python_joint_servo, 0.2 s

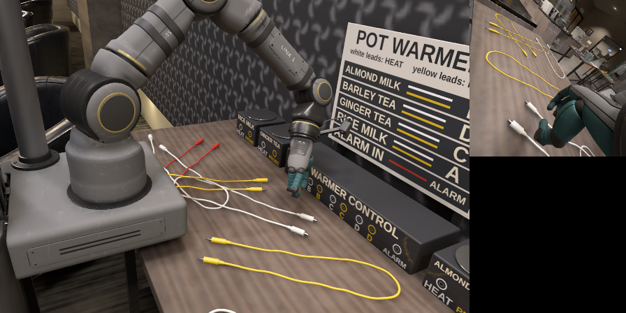R joints -19 42 -25 97 -11 71 148, 424 -98 890, 6 -9 -99, -82 -57 0, 11, tips 14 23 90, 14 56 91, 5 37 62. Torso joints 571. Base. Camera -15 -623 1301, 42 79 -45, 89 -45 5
arm.servo_j([-0.323, 0.735, -0.441, 1.685, -0.187, 1.240, 2.591])
arm.gripper.move(0.011)
arm.move_thumb(0.014, 0.023, 0.090)
arm.move_index(0.014, 0.056, 0.091)
arm.move_middle(0.005, 0.037, 0.062)
torso.move(0.571)
base.move(0.000, 0.000, 0.000)

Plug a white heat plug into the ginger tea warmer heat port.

arm.servo_j([-0.318, 0.757, -0.437, 1.673, -0.182, 1.232, 2.591])
arm.gripper.move(0.013)
arm.move_thumb(0.015, 0.021, 0.090)
arm.move_index(0.014, 0.058, 0.091)
arm.move_middle(0.006, 0.037, 0.062)
